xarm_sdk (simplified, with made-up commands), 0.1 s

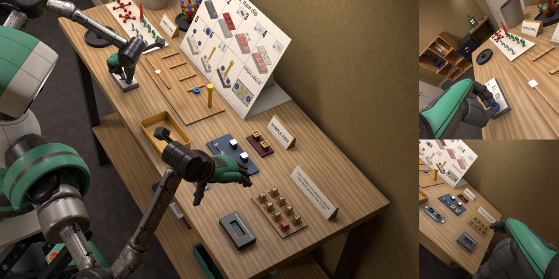R 363 -473 261, 0 0 -100, 100 0 0, 96, tips 15 -12 123, 21 106 124, 4 106 125, -13 107 122, -28 104 102. L 507 187 48, 0 1 -100, -8 -100 -1, 5, tips 16 -37 123, 24 -57 124, 6 -57 123, -10 -40 62, -21 -39 56. Base. Camera -129 -1064 1292, 41 52 -75, 79 -61 1
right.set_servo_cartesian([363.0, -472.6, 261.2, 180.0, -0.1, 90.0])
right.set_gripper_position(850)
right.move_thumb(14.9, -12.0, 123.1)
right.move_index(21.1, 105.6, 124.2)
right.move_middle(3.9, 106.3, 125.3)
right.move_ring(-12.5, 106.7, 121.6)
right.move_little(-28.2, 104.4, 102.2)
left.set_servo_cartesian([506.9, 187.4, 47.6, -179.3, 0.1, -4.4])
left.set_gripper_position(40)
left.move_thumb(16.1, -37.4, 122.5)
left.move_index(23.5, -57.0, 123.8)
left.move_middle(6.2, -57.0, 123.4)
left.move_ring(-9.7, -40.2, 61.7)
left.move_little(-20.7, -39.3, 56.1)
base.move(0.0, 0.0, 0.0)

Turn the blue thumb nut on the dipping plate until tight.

right.set_servo_cartesian([364.9, -471.8, 261.5, 180.0, 0.0, 90.0])
left.set_servo_cartesian([508.1, 188.0, 39.2, -180.0, 0.8, -34.5])
left.set_gripper_position(0)
left.move_thumb(16.5, -46.9, 119.5)
left.move_index(22.5, -52.9, 122.8)
left.move_middle(6.2, -53.4, 122.4)
left.move_ring(-9.8, -40.3, 59.0)
left.move_little(-20.7, -39.3, 54.0)
base.move(0.1, -0.1, 0.0)
